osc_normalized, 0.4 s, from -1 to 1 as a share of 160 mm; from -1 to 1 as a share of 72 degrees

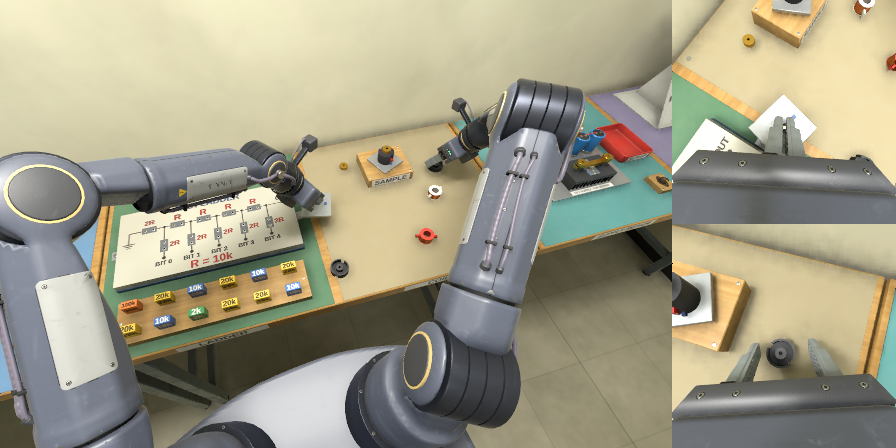R 569 -542 35, 49 15 -86, 28 -96 0, 64. L 520 -163 77, 19 -47 -86, -93 -36 0, 4. Camera 41 -28 691, 53 -20 -82, -36 -93 0

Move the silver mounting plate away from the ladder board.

[0.000, -0.005, -0.074, 0.000, 0.000, 0.000, -0.16, -0.074, -0.094, 0.412, 0.001, -0.002, -0.076, 1.00]
